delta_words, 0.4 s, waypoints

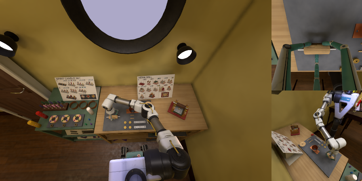R -246 1150 410, 1 100 0, 88 -1 -47, 48, tips 0 -31 200, 27 14 200, -26 15 202. Base. Camera 1184, 0 84 54, 100 0 0

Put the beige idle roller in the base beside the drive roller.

R right 2 up 17 away 1 tipaway 0 close 16t500507498i490500498m515491497 B500500500
